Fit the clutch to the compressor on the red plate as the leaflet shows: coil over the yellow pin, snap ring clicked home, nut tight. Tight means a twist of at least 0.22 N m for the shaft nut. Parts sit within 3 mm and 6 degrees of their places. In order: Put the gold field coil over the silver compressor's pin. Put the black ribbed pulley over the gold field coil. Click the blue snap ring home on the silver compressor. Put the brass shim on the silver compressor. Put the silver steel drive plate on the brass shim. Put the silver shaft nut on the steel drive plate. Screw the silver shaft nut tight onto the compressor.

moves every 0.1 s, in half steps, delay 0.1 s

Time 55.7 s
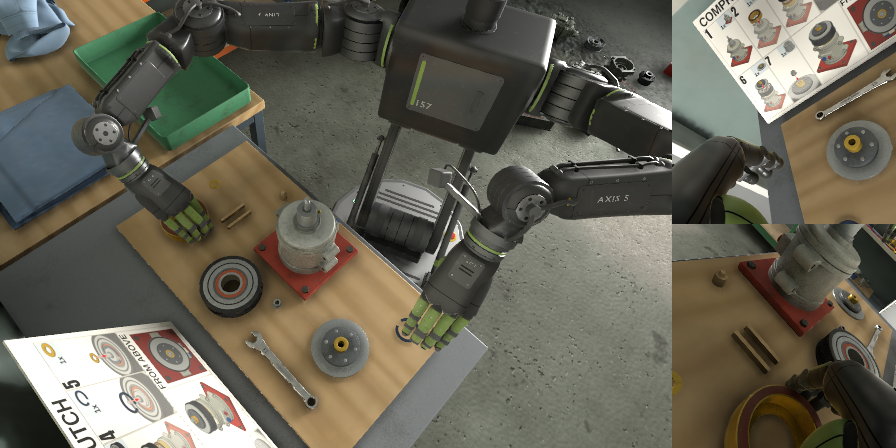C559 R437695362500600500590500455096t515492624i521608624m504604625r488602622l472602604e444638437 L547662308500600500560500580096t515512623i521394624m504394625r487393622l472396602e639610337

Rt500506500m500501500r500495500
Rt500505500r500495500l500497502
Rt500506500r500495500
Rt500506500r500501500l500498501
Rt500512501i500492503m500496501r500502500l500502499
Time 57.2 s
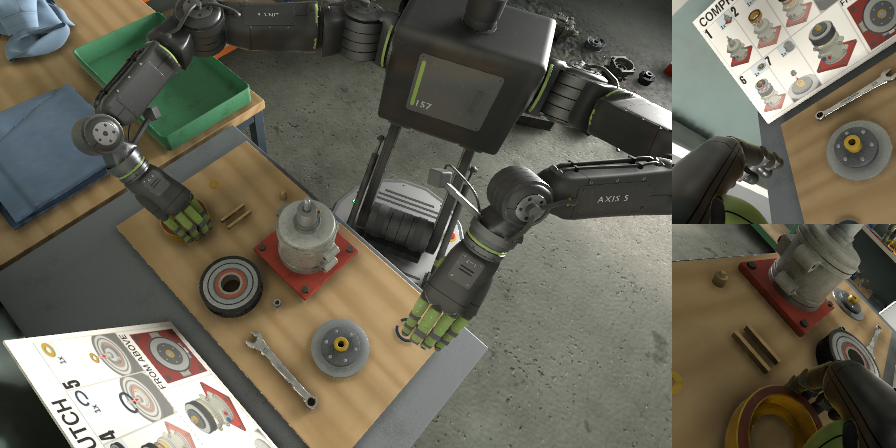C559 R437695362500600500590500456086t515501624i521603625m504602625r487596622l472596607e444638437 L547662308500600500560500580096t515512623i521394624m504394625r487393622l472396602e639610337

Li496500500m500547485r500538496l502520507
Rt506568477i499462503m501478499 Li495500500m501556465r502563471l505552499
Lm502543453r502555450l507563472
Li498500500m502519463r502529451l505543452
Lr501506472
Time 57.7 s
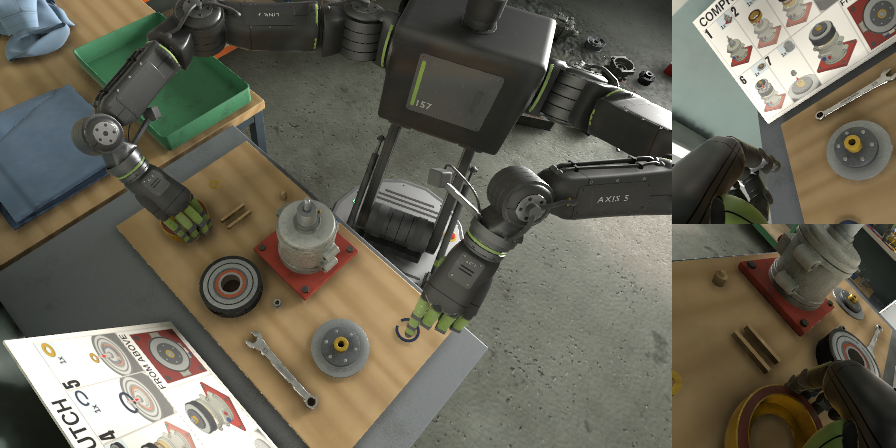C559 R436695362500600500590500455087t516501624i522604625m504602625r487597622l472596607e444638437 L547662308500600500560500580072t515512623i516396624m505454586r489459585l478456591e639610337

Ll500500481
Lr501499497
R504486501500502500500 Lt500489501i499511501r500499498l501500498
R511466499500506500500
R525438493499514499500e501476523 Lt500487501i500513501r500500499
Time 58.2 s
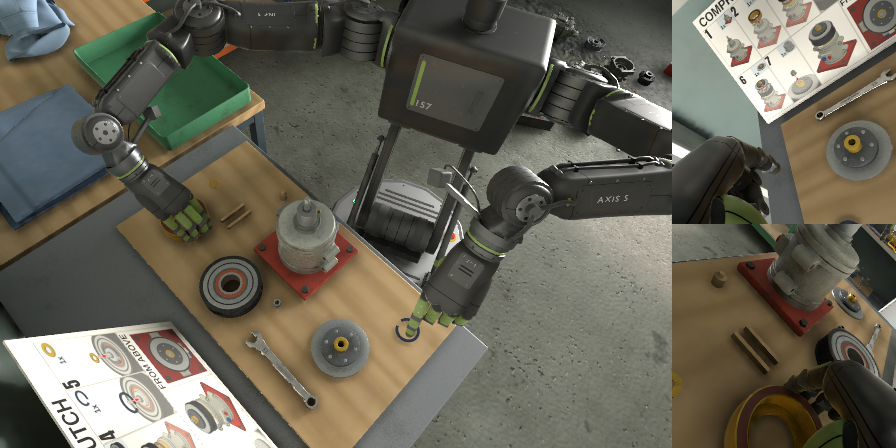C559 R437694362500600501589500454087t516501624i522603625m504602625r487596622l472596607e444638438 L547662308500600500560500580063t515507624i515401625m506457575r490460567l479461561e639610337

R542416489500526500500e500472533 Lt500490497i500513490
R556408486500536500500e500474538 Lt500488490i500513486
R564408483500544500500e502476540 Lt500486489i500509494m500500499l500500499
R567412483501548499500i497463503e503476532 Lt502475495i502517499m500500497r500500498l500500498
R570412482500548497500e504476522 Lt500500498i500500497m500500499r499500500l500500499
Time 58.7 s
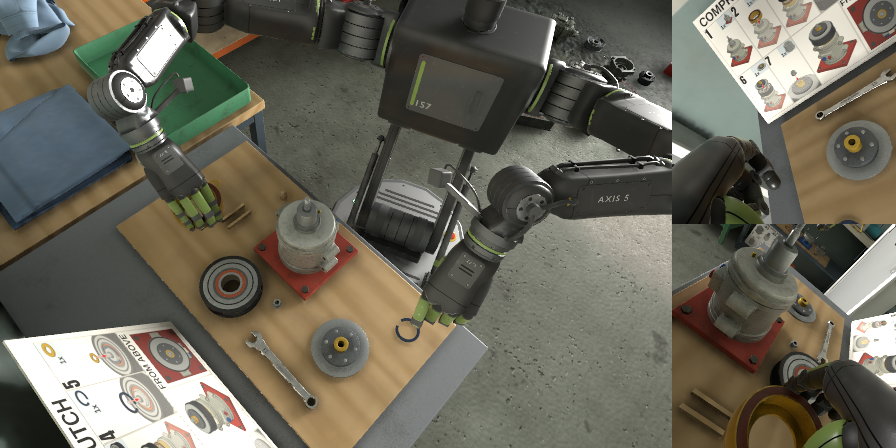C559 R449673359499600501571501429087t515500624i522603625m504602625r487596622l472596607e444632446 L547662308500600500560500580034t515487615i515420616m506457574r490460566l479461560e639610337

R570412482500546497500e506470514 Lt500499494i500500498r499500500
R570412482501546499500 Lt500489490i501510496m500500499r500500499l500500499
R574414481501548499500 Lt499505496i500496498m500500501r500500501l500500501
R577422481501550499500 Lt500498501i501505497m500500499r500500499l501500500
R580436481501548499500 Lt500513501i499489498m500500502r500500501l500500501
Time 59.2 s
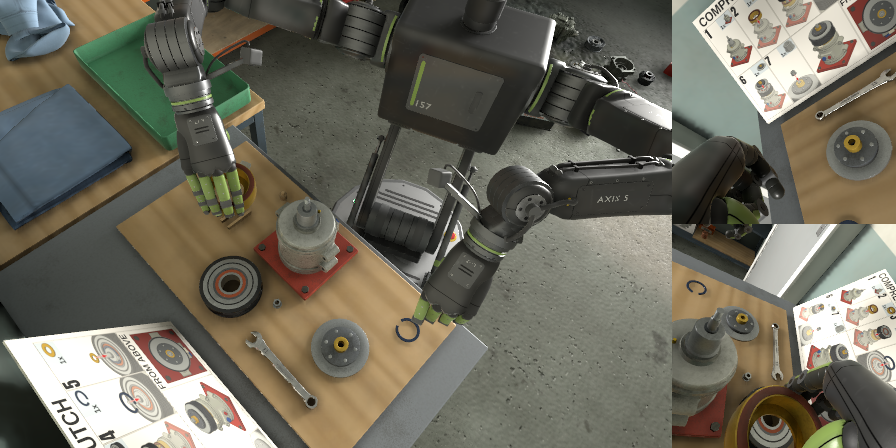C559 R468651354500600501532501405087t516501624i521603625m504602625r487596622l472596607e446623449 L547662308500600500560500580021t515478610i516427612m506457573r490460565l478461559e639610337

R580452481500544500500
R569470484500536500500e521450473
R552484488501526499500e519458479
R531492493500516497500
R514494499
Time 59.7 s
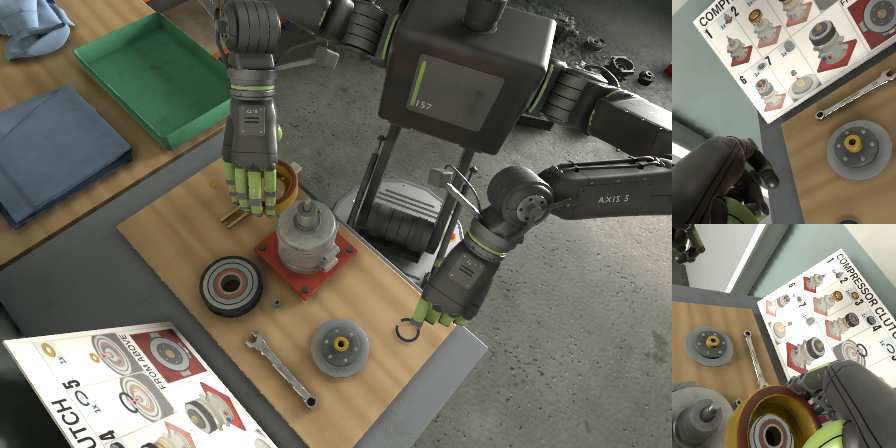C559 R485643349500600501500501400087t516501624i521603625m504602625r487596622l472596607e451610442 L547662308500600500560500580034t516487610i515420611m506457575r490460566l478461559e639610337

hold
hold
hold
hold
hold
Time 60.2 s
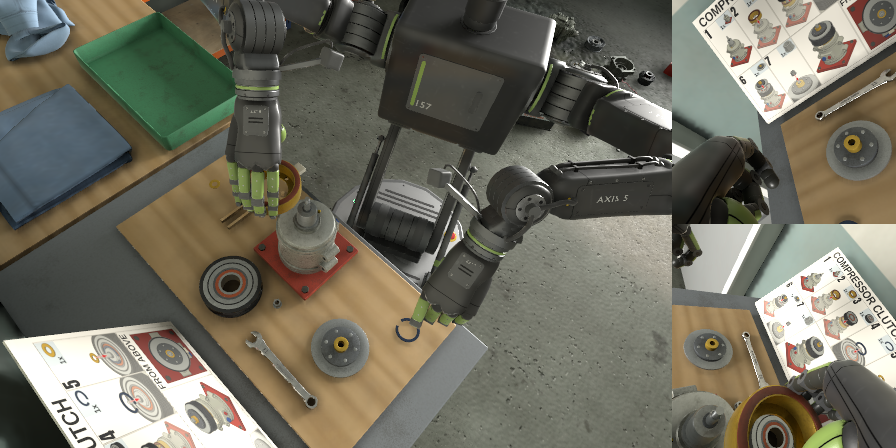C559 R486643349501600500498500400087t516501624i521603625m504602625r487596622l472596607e451609442 L547662308500600500560500580034t516487610i515420611m506457575r490460566l478461559e639610337

L504496501
Rt504569477i498464503 L506494503
hold
R504494501500500503500
hold
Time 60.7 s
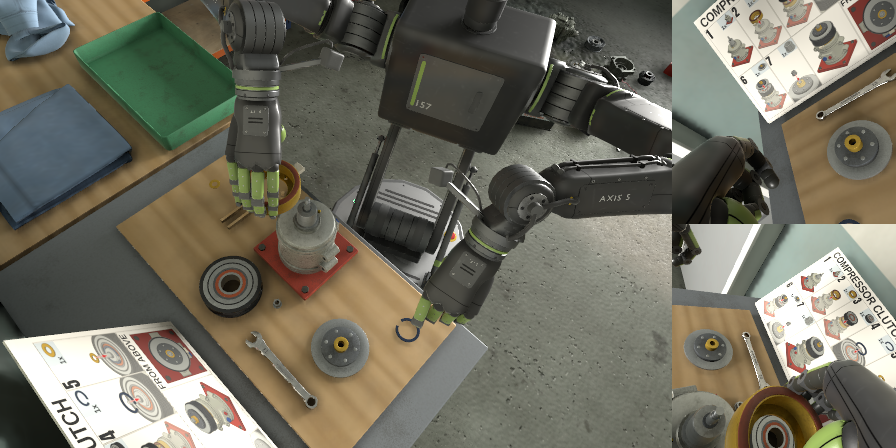C559 R485643349501600500498500400087t514501624i521603625m504602625r487596622l472596607e451609442 L547662308500600500560500580034t516487610i515420611m506457575r490460566l478461559e639610337

R507494501
R524492500500502500500
R548494498501504501500
R566510498501506501500t508569476i498466503
R571532497501506501500
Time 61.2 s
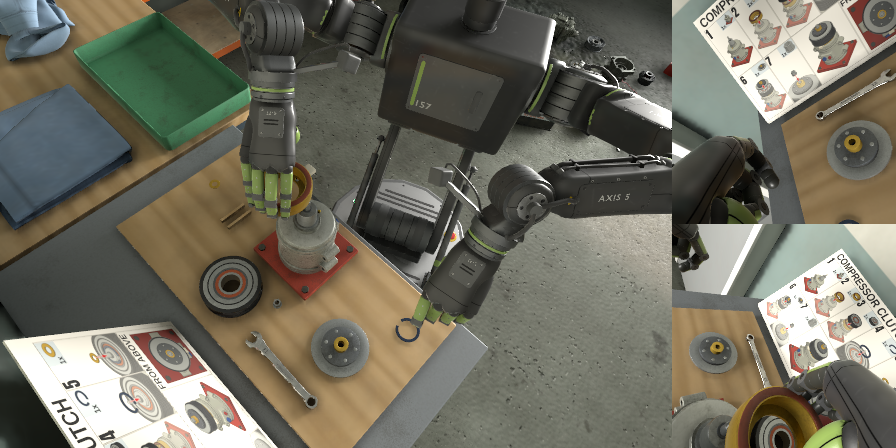C559 R490643349500600501496501400087t513501624i521603625m504602625r487596622l472596607e453607439 L547662308500600500560500580034t516487610i515420611m506457575r490460566l478461559e639610337

R545554498e507494477
R517566499e497510489
R502558504e491516495
R499538504
R501516501
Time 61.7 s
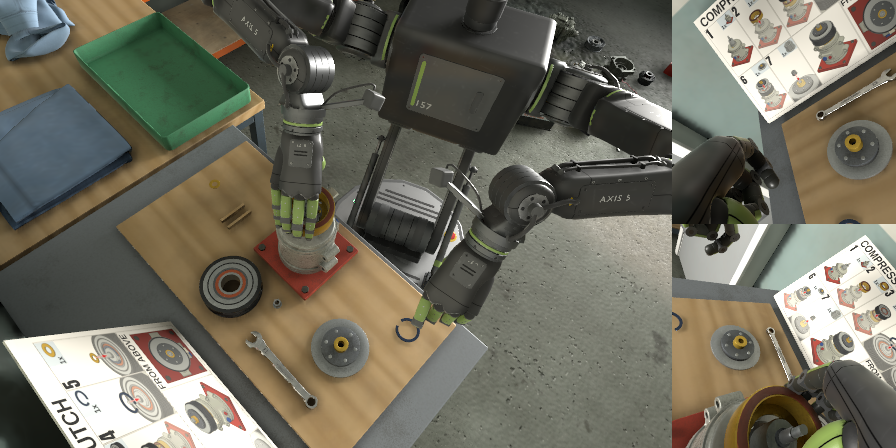C559 R500659349499600502494502400087t515501624i521603625m504602625r487596622l472596607e454607434 L547662308500600500560500580034t516487610i515420611m506457575r490460566l478461559e639610337

hold
hold
L501498501
hold
hold
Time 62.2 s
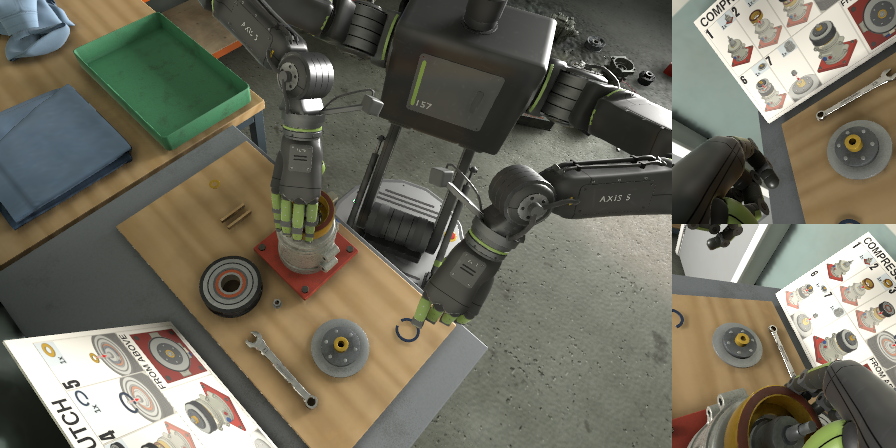C559 R500660349500600501494501400087t516501624i521603625m504602625r487596622l472596607e453608434 L547662308500600500560500580034t516487610i515420611m506457575r490460566l478461559e639610337

R500494503
hold
hold
Rt504568477m501477500
hold
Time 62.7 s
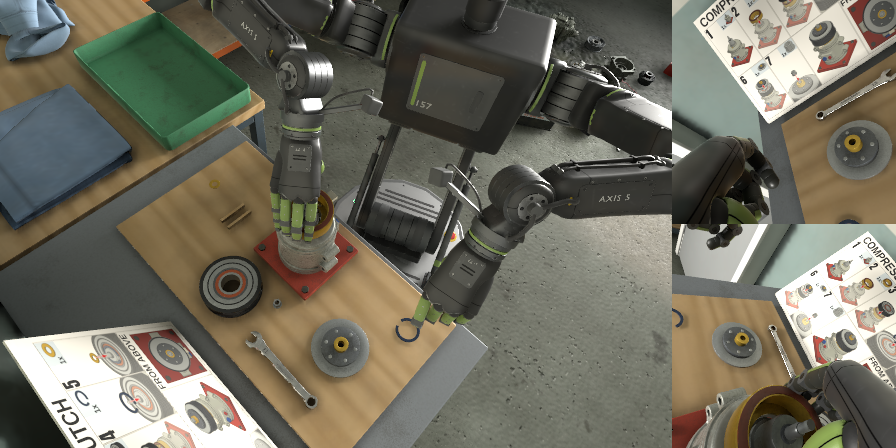C559 R500660349500600501494501400087t516501624i521603625m504602625r487596622l472596607e453608434 L547662308500600500560500580034t516487610i515420611m506457575r490460566l478461559e639610337

hold
R501498501
R501502501
R501506501
R503506503
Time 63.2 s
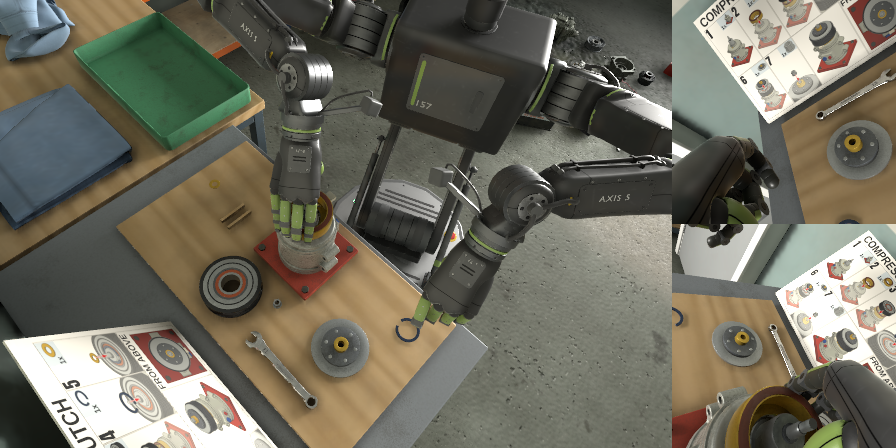C559 R500661349500600501494501400087t514501624i521603625m504602625r487596622l472596607e453608434 L547662308500600500560500580034t516487610i515420611m506457575r490460566l478461559e639610337

R503506503
R503506500t507569476i498467503
R503508500
R503512500
R503516500
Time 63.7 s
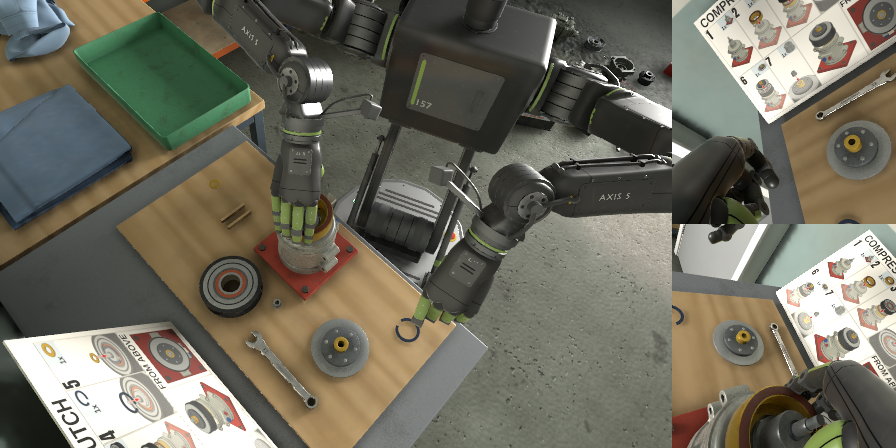C559 R500664349500600500494500400087t515501624i521603625m504602626r487597622l472596607e452609434 L547662308500600500560500580034t516487610i515420611m506457575r490460566l478461559e639610337

R501508501
hold
hold
R501504501
hold
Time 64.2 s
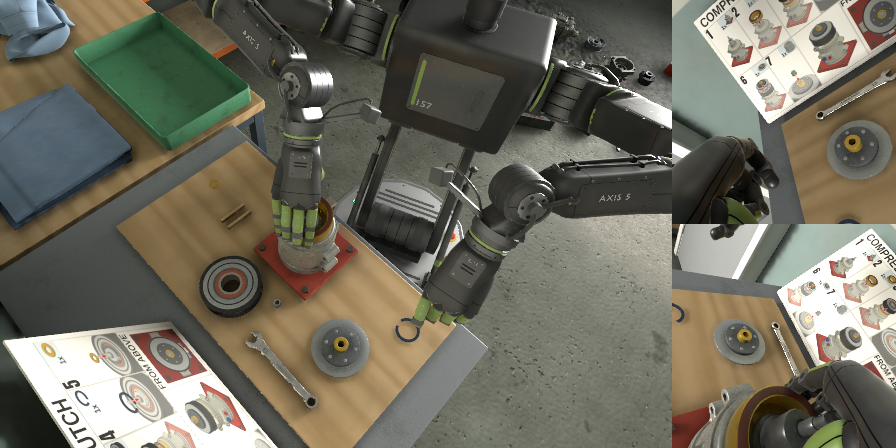C559 R500665349499600500494500400086t515501624i521603625m504602626r487596622l472596607e452610433 L547662308500600500560500580034t516487610i515420611m506457575r490460566l478461559e639610337

R501496501500500500500
hold
hold
hold
R503494503500500500500
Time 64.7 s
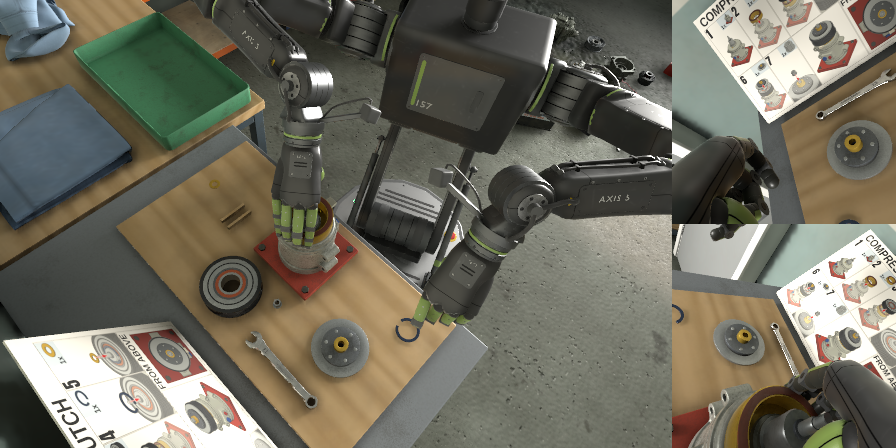C559 R500665349499600499494499400087t515501624i521603625m504602626r487596622l472596607e452610434 L547662308500600500560500580034t516487610i515420611m506457575r490460566l478461559e639610337

hold
hold
hold
R501498501t505563482i498471504m501479500
R501502501t501531498i499487503m501490501r500497500
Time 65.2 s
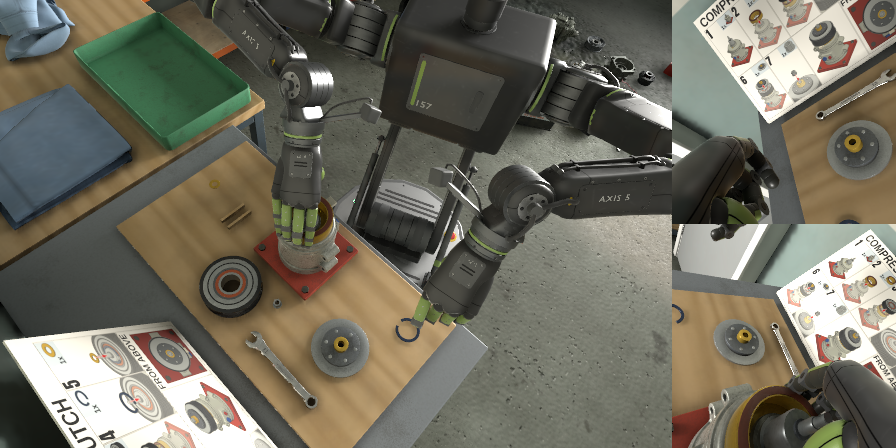C559 R500665349499600499494499400087t515501624i521603625m504602626r487596622l472596607e452610434 L547662308500600500560500580034t516487610i515420611m506457575r490460566l478461559e639610337

R501506501503500500500t500500499i500501500m500501500r500501500
R500508500506500500500t500497500i500502500m500503500r500503500l500502499
Rt500496500i500503499r500505500l500504498
Rt500487498i500499500m500502500r501508500l500508496
Rt500487498r501507500
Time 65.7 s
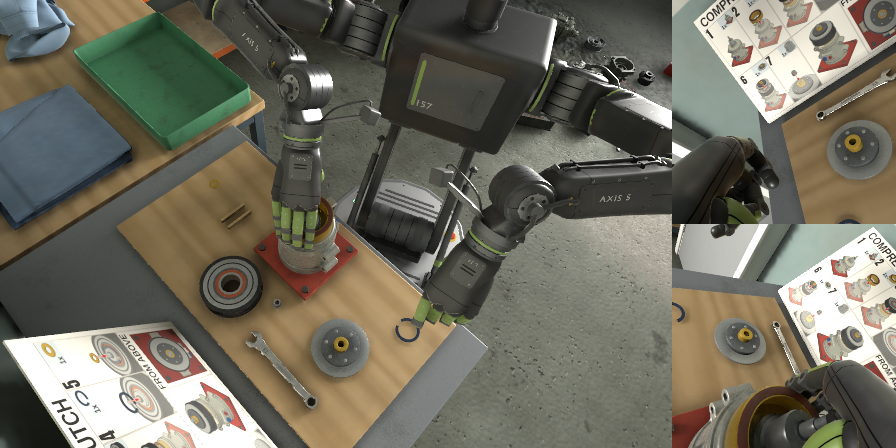C559 R500666348499600501495501400096t515496624i521608623m504605626r487600622l472598606e452610433 L547662308500600500560500580034t516487610i515420611m506457575r490460566l478461559e639610337

Rt500491499m500501500r501505500
Rt500499500i499498501
hold
Rt500503501i499496501
Ri500495502
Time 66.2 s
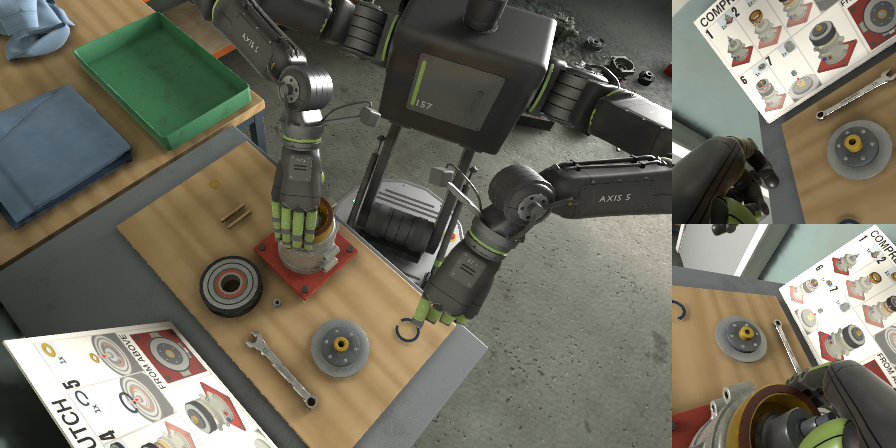C559 R500666348499600501495501400096t515487622i521609623m504606626r488607622l472604602e452610433 L547662308500600500560500580034t516487610i515420611m506457575r490460566l478461559e639610337

R502498504i500495502
R502486504
R502470504i500494502
R503458503
R503450503499500499500
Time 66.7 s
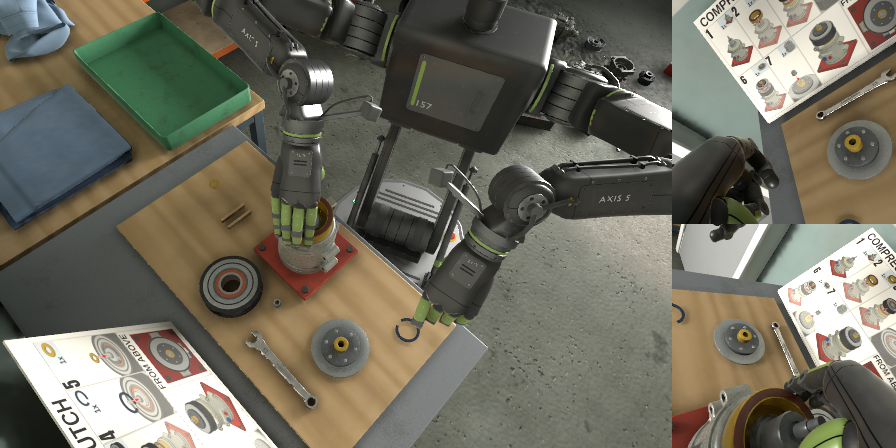C559 R500662349499600502494502400096t515488623i521604625m504606626r488607622l472604602e452609433 L547662308500600500560500580034t516487610i515420611m506457575r490460566l478461559e639610337

R501454501i499500500
R500466500i500503499
R503480500
hold
R501496501
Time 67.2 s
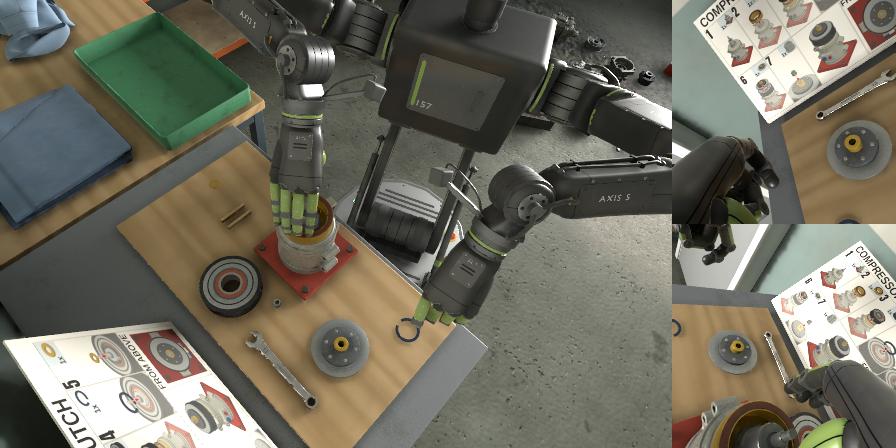C559 R500654349500600501494501400096t515488623i521605624m504606626r488607622l472604602e453607434 L547662308500600500560500580034t516487610i515420611m506457575r490460566l478461559e639610337

hold
hold
Rt500498499i500503499m500501499
Rt500492496i500510495m500506496r500503498l500501499
Rt500484491i500518489m500515491r500510494l499506496
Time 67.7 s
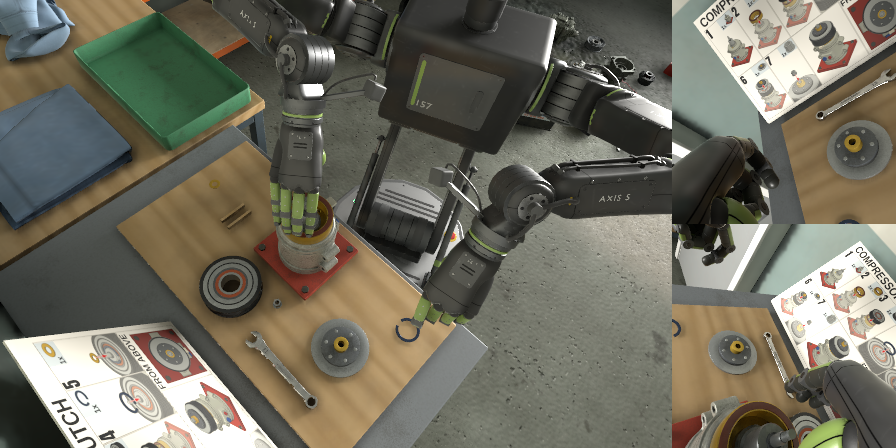C559 R500654349500600501494501400096t515487622i521607624m504606625r488607622l472604602e453607434 L547662308500600500560500580034t516487610i515420611m506457575r490460566l478461559e639610337

Rt500480486i500519486m500521486r500514491l499512491
Rt500483487i500516486m501515489r500520485l498516487
Rt499490491m501511491l498515485
Rr500510492
Rt500499499r500504497l499506493
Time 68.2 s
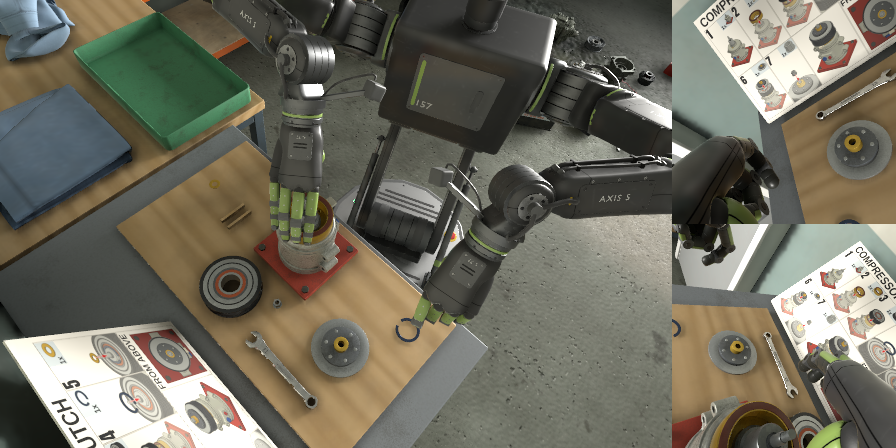C559 R500654349500600501494501400096t515464607i521629607m504628610r488629606l470620590e453607434 L547662308500600500560500580034t516487610i515420611m506457575r490460566l478461559e639610337

Rt501501502i500498502m500499501r500499501l499503496
R488506495500496500500t501503502i500498501m500498501e499502501
R470518486500490500500t500501501i500499501
R452530475501482501500i500499500
R436540469503476500500i500500501
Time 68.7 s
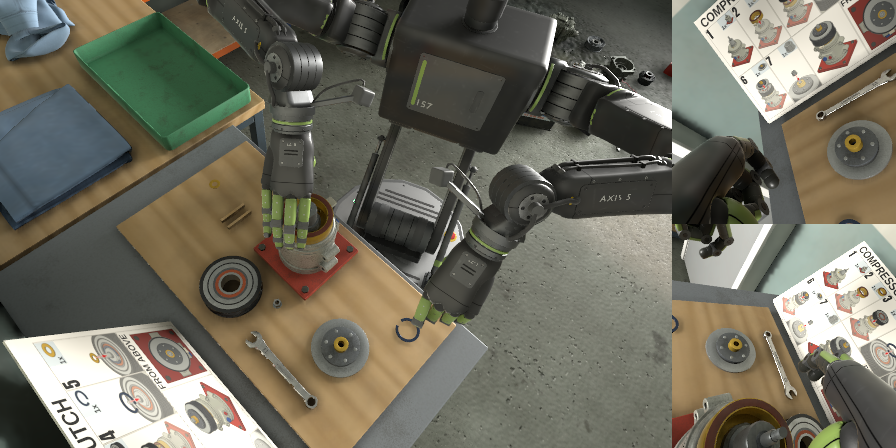C559 R496656346500600501500501400096t515466608i521628608m504628610r488629606l470621588e453608435 L547662308500600500560500580034t516487610i515420611m506457575r490460566l478461559e639610337

R427546464503474500500
R423550463500472500500
R422552461499472501500
R422552461500472503500
R430550467500474503500e500530467
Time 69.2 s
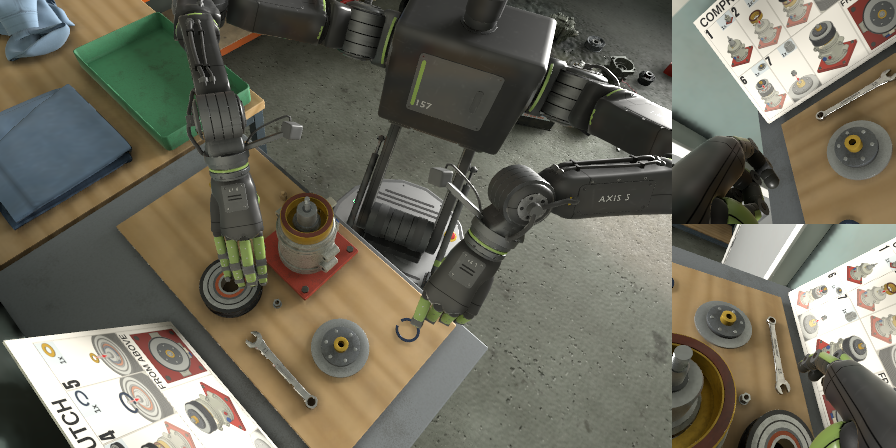C559 R475670336499600504525504403096t515465608i521628609m504628610r488629607l470621588e448620432 L547662308500600500560500580034t516487610i515420611m506457575r490460566l478461559e639610337

R443550473501478501500
R462542482500486503500
R481532491499492501500
R494518497
hold
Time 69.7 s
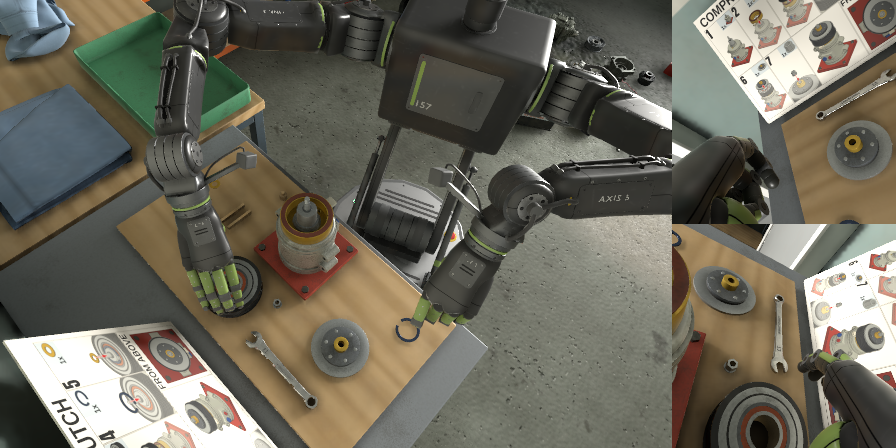C559 R464682330498600505539505408096t515465608i521628609m504628610r488629607l470621588e448628425 L547662308500600500560500580034t516487610i515420611m506457575r490460566l478461559e639610337

R501498501
hold
R501498501
R506510500
R508526500501500501500
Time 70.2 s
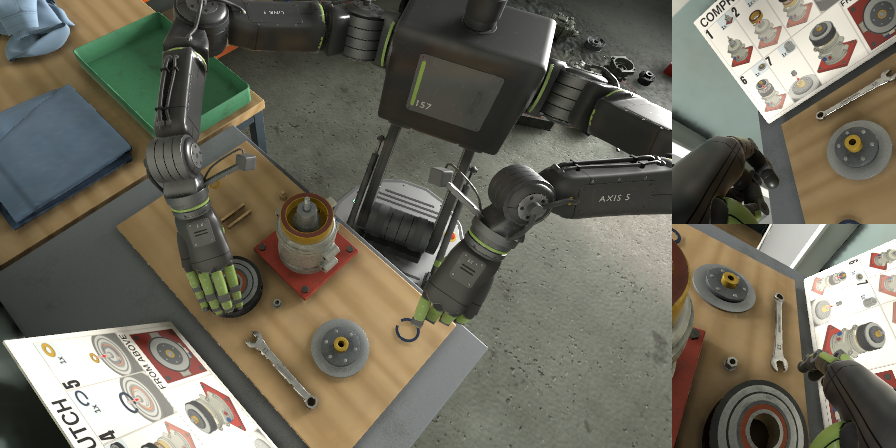C559 R464682329498600505539505408096t515465608i521628609m504628610r488629607l470621588e448628425 L547662308500600500560500580034t516487610i515420611m506457575r490460566l478461559e639610337

R508538500
R506544500
R504540501
R503530500499500501500e500508497
R501516501e501500496
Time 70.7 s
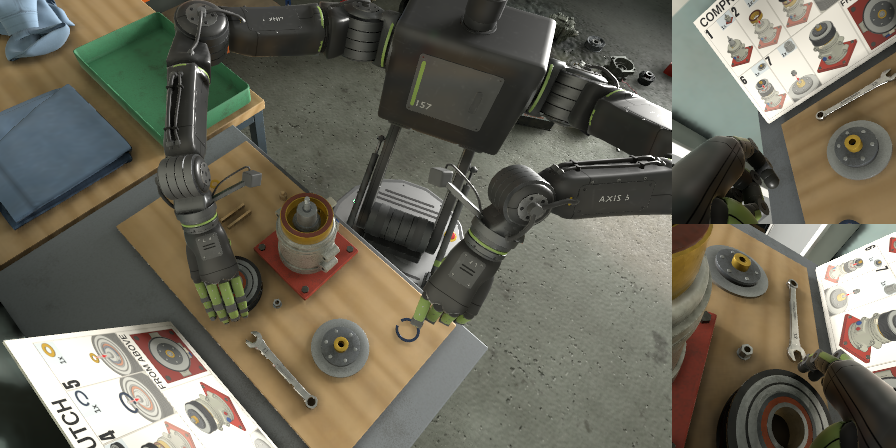C559 R465693329498600505539506408096t515465608i521628609m504628610r488629607l470621588e448632423 L547662308500600500560500580034t516487610i515420611m506457575r490460566l478461559e639610337

hold
hold
hold
hold
hold
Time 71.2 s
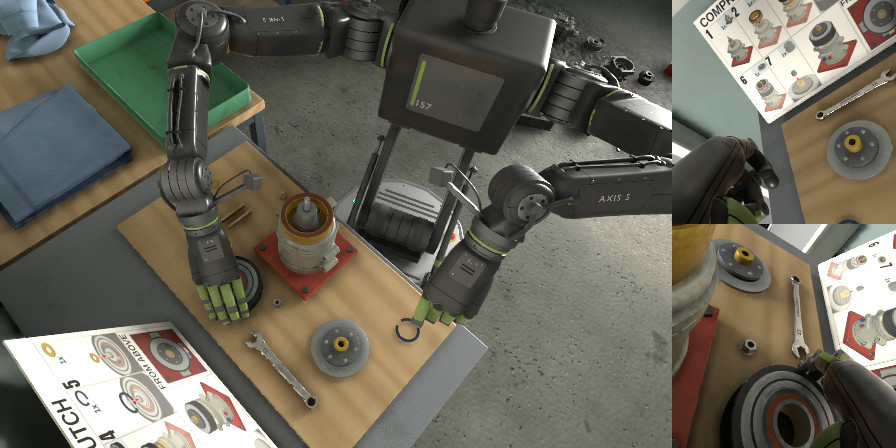C559 R465695329497600505539506408096t515465608i521628609m504628610r488629607l470621588e448632423 L547662308500600500560500580034t516487610i515420611m506457575r490460566l478461559e639610337

Rt500505504i500493505m500496504r500495504l502495506
Rt500506505
Ri500494505m500496504r500495504l501495505
Ri500500499m500495504r500495504l500496504
Ri500500499m500495504r500495504l500496504
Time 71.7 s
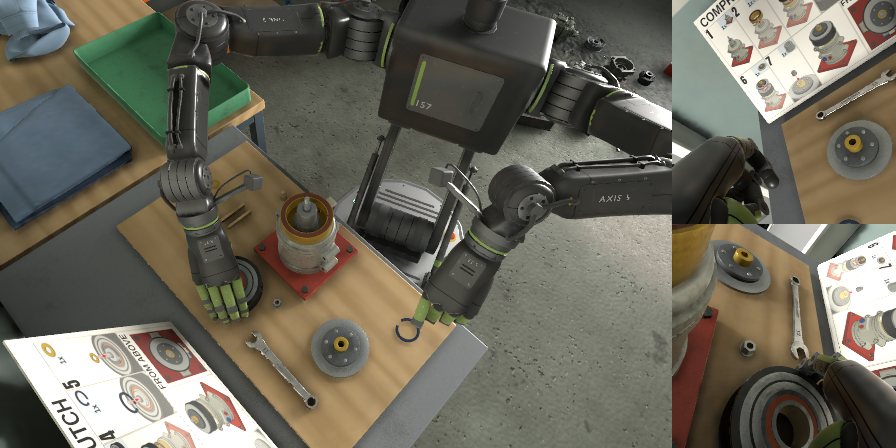C559 R465695329498600505539505408096t515471613i521624613m504624614r488623611l472616593e448632423 L547662308500600500560500580034t516487610i515420611m506457575r490460566l478461559e639610337

Rt500501501m500495504r500495504l500495504
Rt500503501i500495503m500498500l500500499
Rt501520509i500486507m500492501l500502498
Rt503542512i499475509m500486502
Rt505554510i499469510m500483504
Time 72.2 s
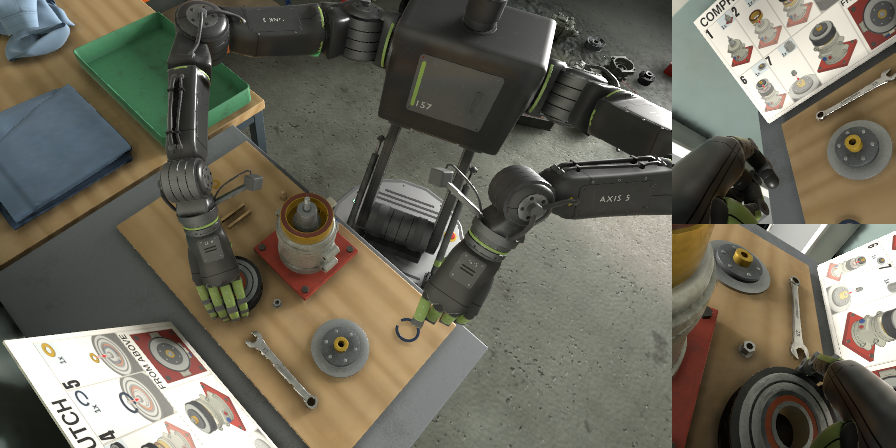C559 R465695329498600505539505408096t515482618i521620614m504620616r488618615l472614595e448632423 L547662308500600500560500580034t516487610i515420611m506457575r490460566l478461559e639610337

Rt505546504i499473507
Rt504547500i499469508m500483505r500496502l500497503
Ri499467509m500481505r500496503l500496503
Rt504545498i499465509m500479505r500495503l500496503
Ri499464508m500478504
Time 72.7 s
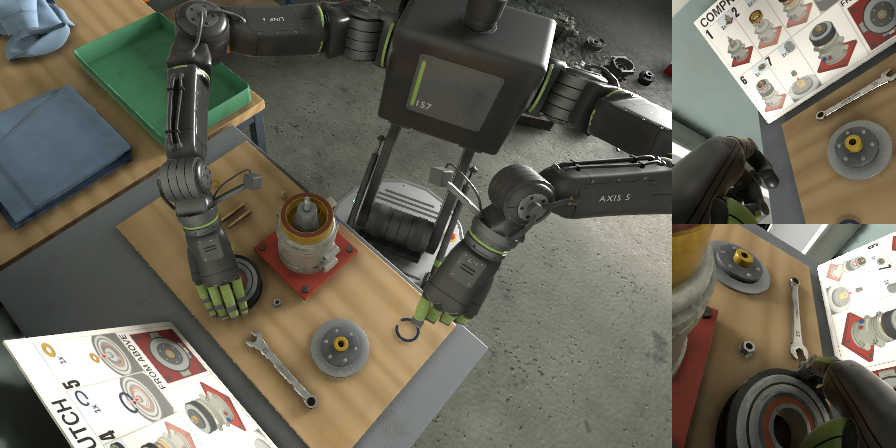C559 R465694329497600505540505408096t516497624i522618616m504618618r488615617l472611597e448632423 L547662308500600500560500580034t516487610i515420611m506457575r490460566l478461559e639610337

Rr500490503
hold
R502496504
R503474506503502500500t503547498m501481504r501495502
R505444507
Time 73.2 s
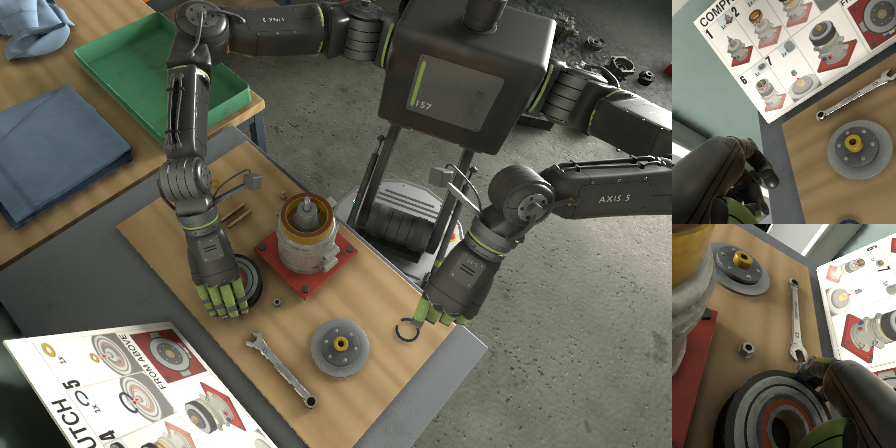C559 R465694329498600505540505408096t519494624i522616617m503615619r487610619l472610598e448632423 L547662308500600500560500580034t516487610i515420611m506457575r490460566l478461559e639610337

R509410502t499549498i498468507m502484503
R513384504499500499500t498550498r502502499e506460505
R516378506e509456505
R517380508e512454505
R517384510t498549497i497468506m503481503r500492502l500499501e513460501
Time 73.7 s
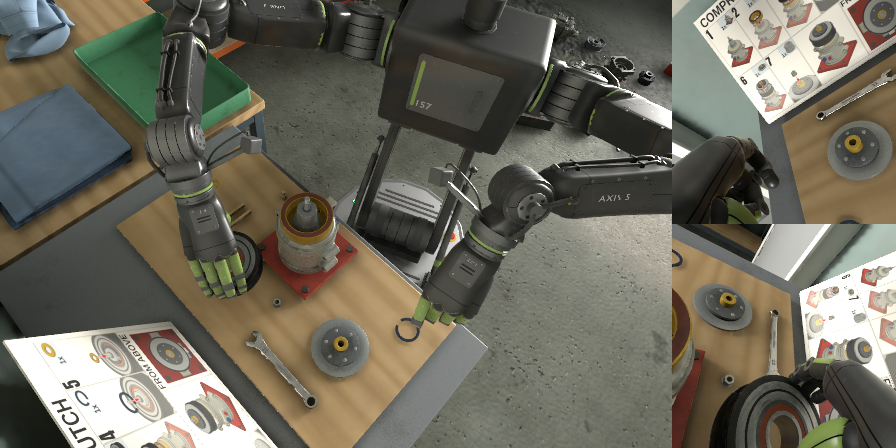C559 R466673330498600505539505408096t518494624i522614619m503615620r488611619l472610598e449624425 L547662308500600500560500580034t516487610i515420611m506457575r490460566l478461559e639610337

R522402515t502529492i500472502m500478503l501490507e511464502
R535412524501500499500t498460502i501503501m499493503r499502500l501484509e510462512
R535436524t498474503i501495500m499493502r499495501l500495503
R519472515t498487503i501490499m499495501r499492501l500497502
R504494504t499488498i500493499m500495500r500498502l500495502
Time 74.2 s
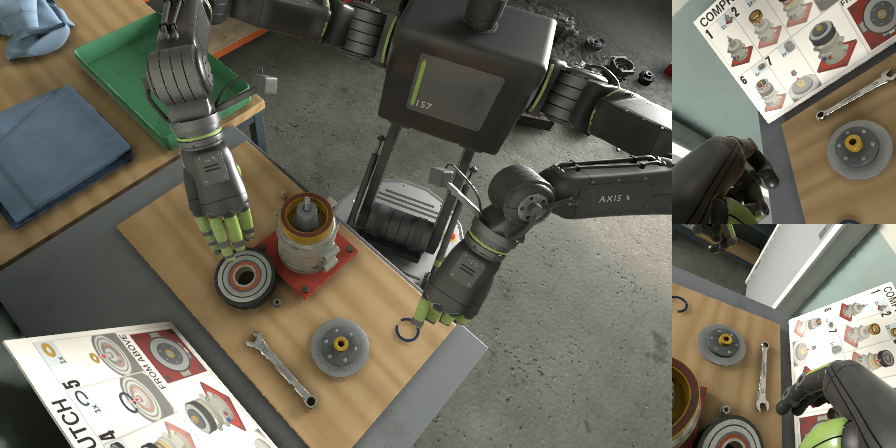C559 R474647335498600505539505408051t515517625i521578626m504588625r488605620l473597606e451614428 L547662308500600500560500580034t516487610i515420611m506457575r490460566l478461559e639610337

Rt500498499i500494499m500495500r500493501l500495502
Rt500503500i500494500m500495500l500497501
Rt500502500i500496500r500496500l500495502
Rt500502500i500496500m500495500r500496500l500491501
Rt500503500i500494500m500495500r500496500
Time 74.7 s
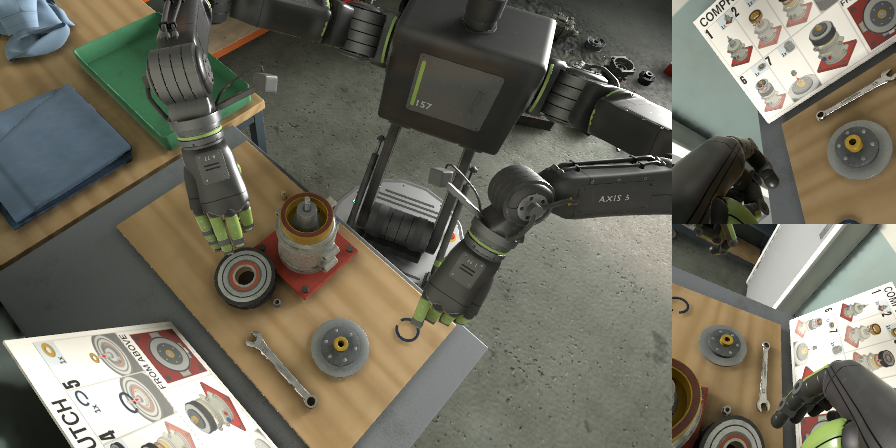C559 R473647335498600505539506408037t515520625i521565625m504579625r488597622l472591608e452614428 L547662308500600500560500580034t516487610i515420611m506457575r490460566l478461559e639610337

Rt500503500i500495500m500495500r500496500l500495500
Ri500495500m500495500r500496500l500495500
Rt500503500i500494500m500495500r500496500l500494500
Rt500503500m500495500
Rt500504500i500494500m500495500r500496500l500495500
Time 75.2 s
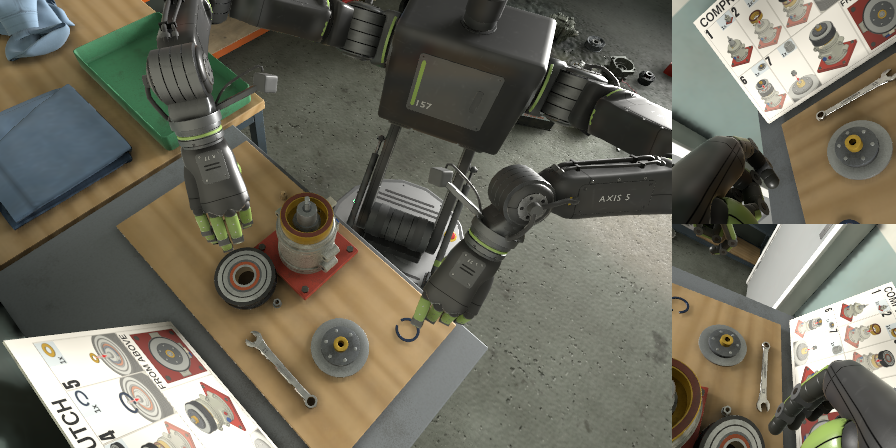C559 R473647335498600505539506408027t515523625i521558626m504572625r488590622l473579609e452614428 L547662308500600500560500580034t516487610i515420611m506457575r490460566l478461559e639610337

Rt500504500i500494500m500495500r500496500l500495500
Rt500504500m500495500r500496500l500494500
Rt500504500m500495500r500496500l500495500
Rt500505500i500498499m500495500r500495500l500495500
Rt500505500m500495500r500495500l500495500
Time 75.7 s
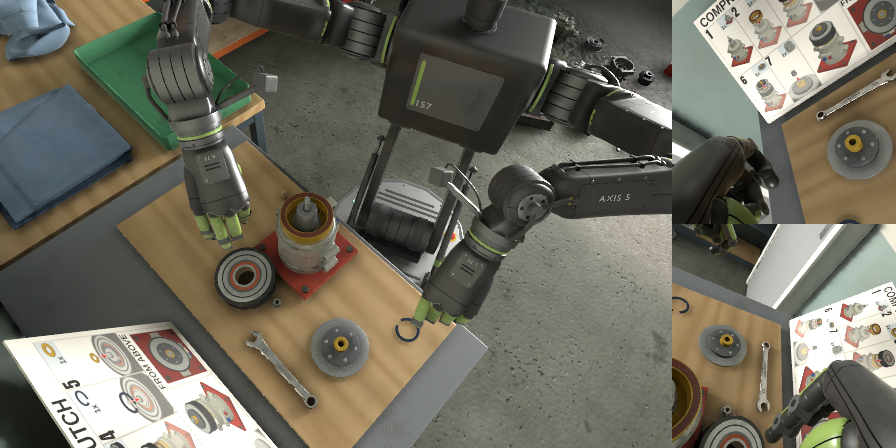C559 R473647335498600505539506408015t515528625i521551626m504565625r488585622l473572609e452614428 L547662308500600500560500580034t516487610i515420611m506457575r490460566l478461559e639610337

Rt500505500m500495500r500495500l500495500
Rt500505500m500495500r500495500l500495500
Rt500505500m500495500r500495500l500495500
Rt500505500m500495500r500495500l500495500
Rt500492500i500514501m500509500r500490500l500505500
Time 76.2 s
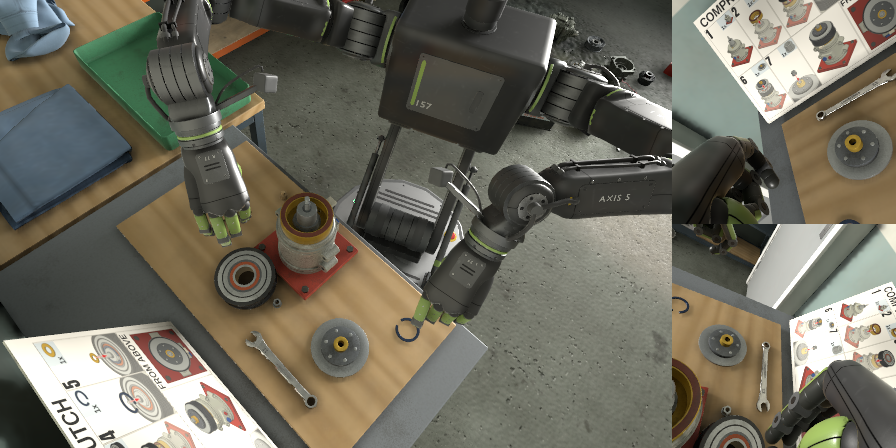C559 R473647335498600505539506408003t515536625i521550625m504557625r488577622l472564609e452614428 L547662308500600500560500580034t516487610i515420611m506457575r490460566l478461559e639610337

Rt500485500i500525501m500520501r500503500l499516500
Rt500472500i500534501m500533500r500516500l498527500
Rt500462500i500533501m500536500r500531499l498530496
Rt500462496i500541493m500538495r500535496l499529490
Rt500463491i500542484m500535489r500538486l500532479
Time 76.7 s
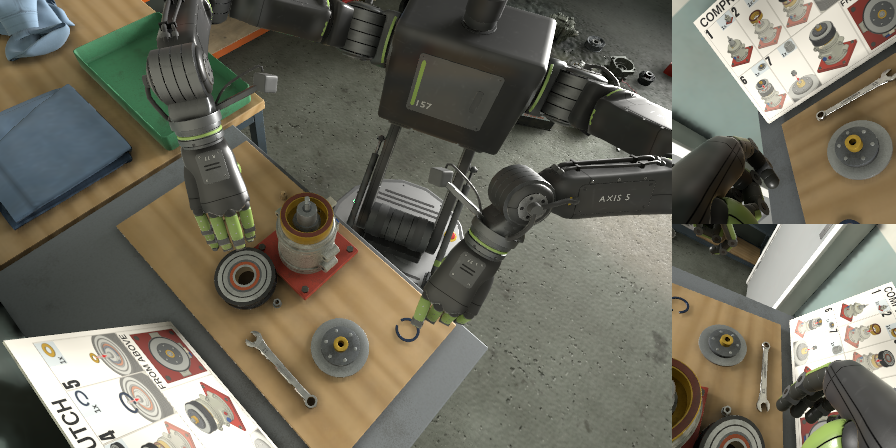C559 R473647335498600505539506408072t515504626i521589627m504593626r488595622l470594608e452614428 L547662308500600500560500580034t516487610i515420611m506457575r490460566l478461559e639610337

Rt501469485i500537480m500527486r500530483l499527478
Rt502477485i500520486m500516489l499519482
Rt501487489i500507494
Rt499496495i500501498m500507495
Rt498498497
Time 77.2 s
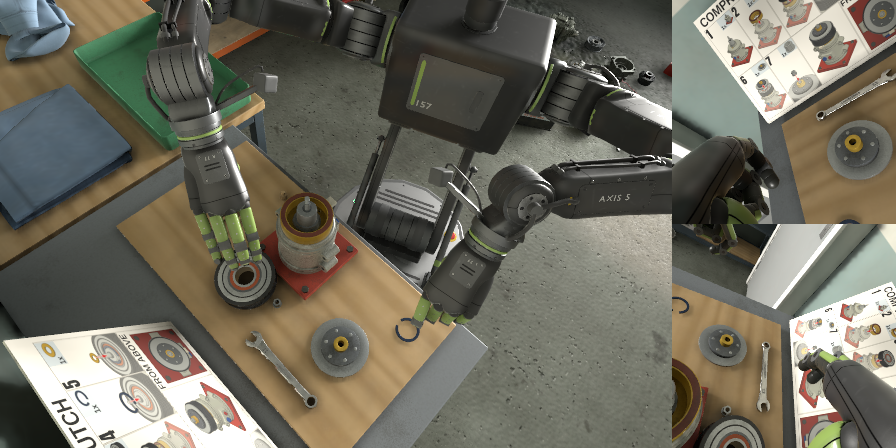C559 R473647335498600505539505408096t517464608i521630608m504626611r488630605l470622587e452614428 L547662308500600500560500580034t516487610i515420611m506457575r490460566l478461559e639610337

R501504501501500499500t498501500i500498501m500502499r500498501l500501499
R499520499504502496500
R496542496507506493500
R494560495508508491500t500501501r500500501
R493572493507508493500
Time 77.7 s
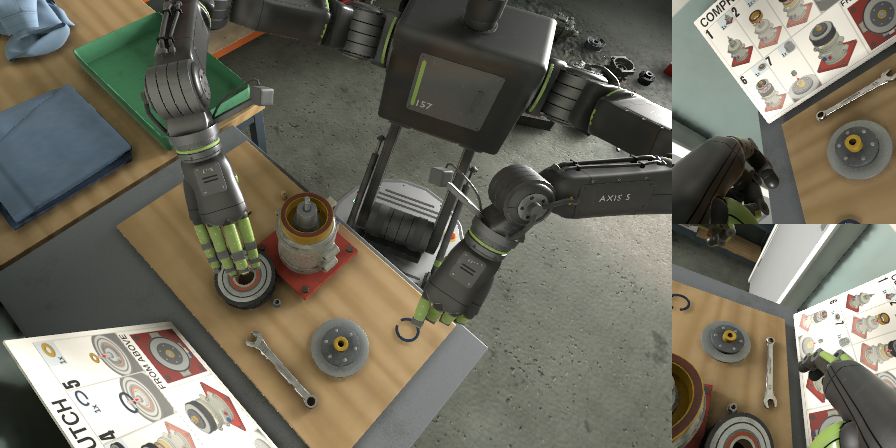C559 R473654335503600509536507407096t515465608i521628609m504629610r488629606l470623586e451616427 L547662308500600500560500580034t516487610i515420611m506457575r490460566l478461559e639610337

R494580492506506497500e495524487
R495580493506506500500e498518487
R498570496504506501500
R500558497503504503500
R499538499
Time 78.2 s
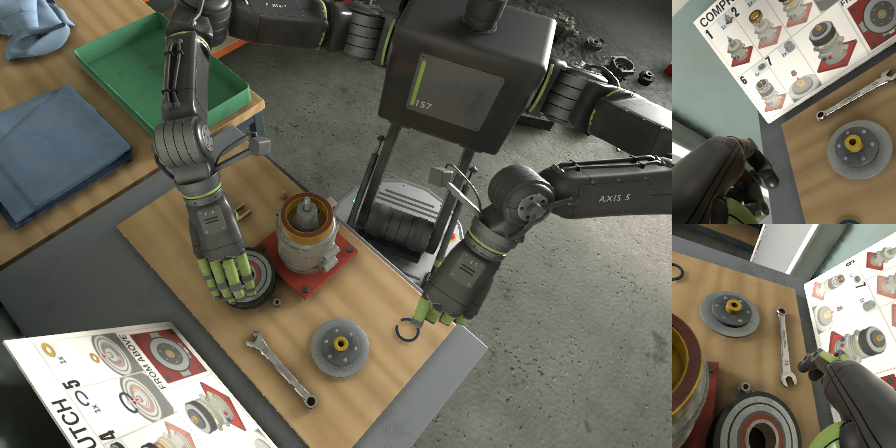C559 R471675333506599514531512406096t515465608i521628609m504629610r488629606l470623586e450623424 L547662308500600500560500580034t516487610i515420611m506457575r490460566l478461559e639610337

R500524500
R501510501
hold
hold
hold
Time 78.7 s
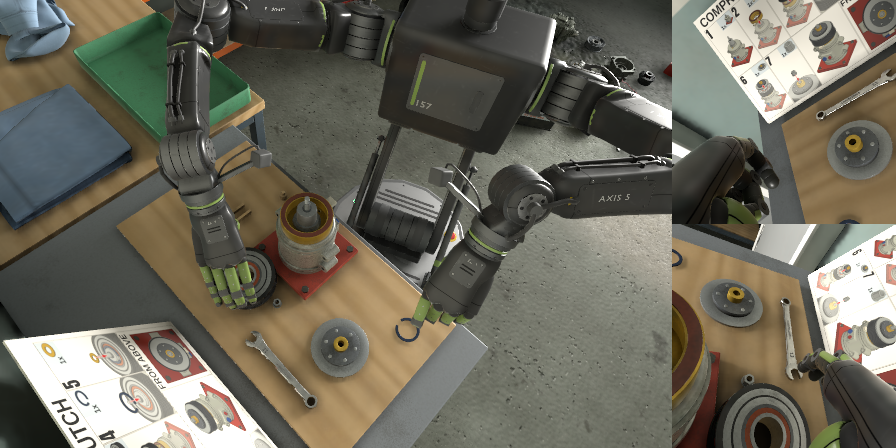C559 R471680332505599514531512406096t515465608i521628609m504629610r488629606l470623586e449625424 L547662308500600500560500580034t516487610i515420611m506457575r490460566l478461559e639610337

R504516501
R506534503
R506546503501502501500
R503550503
R504542501e500510494
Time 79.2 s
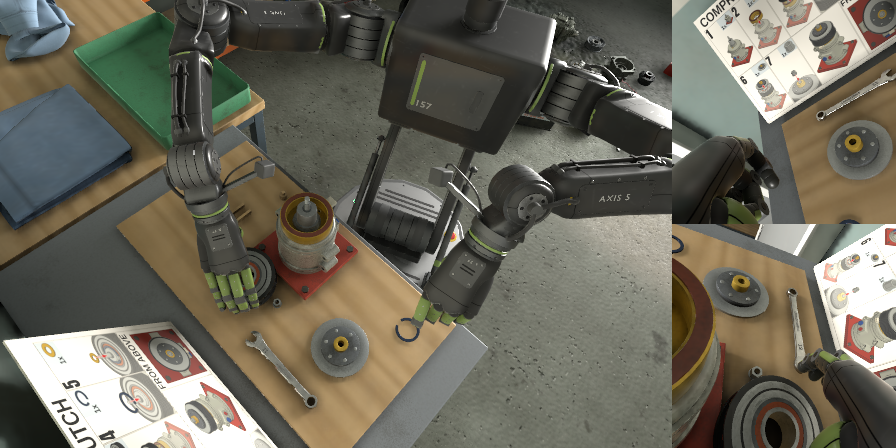C559 R472688333505599515530513406096t515465608i521628609m504629610r488629606l470623586e449627423 L547662308500600500560500580034t516487610i515420611m506457575r490460566l478461559e639610337

R501528501
hold
R501502501
hold
hold
